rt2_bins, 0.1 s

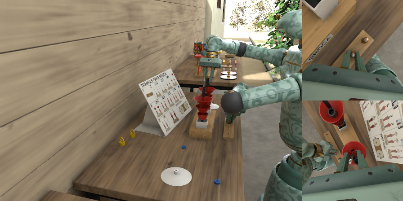R 539 -90 995, 8 34 -94, 97 -25 0, 26. L 402 -45 782, 20 -32 -93, -87 -49 -2, 15. Base. Camera 411 1286 1344, 30 -90 -33, -95 -31 -2

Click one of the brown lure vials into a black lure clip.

0 128 128 137 128 128 128 196 129 128 138 128 128 129 232 128 128 128
